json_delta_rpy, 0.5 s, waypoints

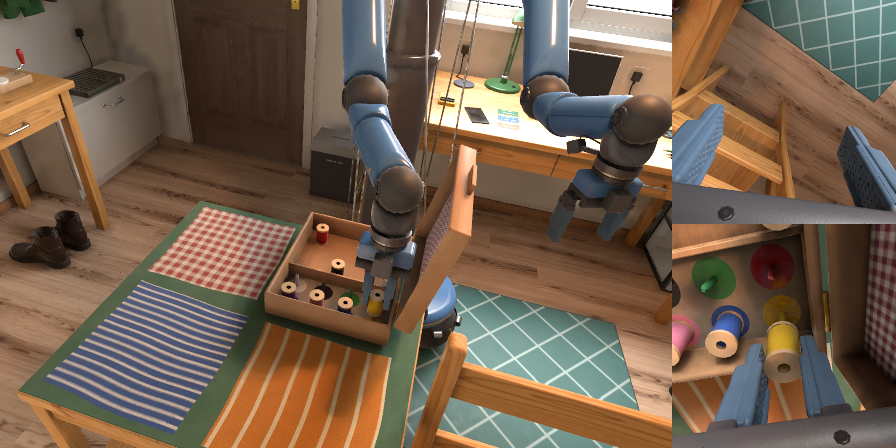R 646 -230 869, 13 -5 -99, 40 92 0, 28. L 622 141 995, 0 0 -100, 0 100 0, 94. Base. Camera 1171 -422 1465, -77 15 -62, 13 99 8

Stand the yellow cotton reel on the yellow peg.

{"right": {"position": {"x": -0.4, "y": 0.2, "z": -6.4}, "rotation": {"roll": 0.0, "pitch": 0.1, "yaw": 0.0}, "grip": 0.19}, "left": {"position": {"x": -0.1, "y": -0.1, "z": 0.1}}}
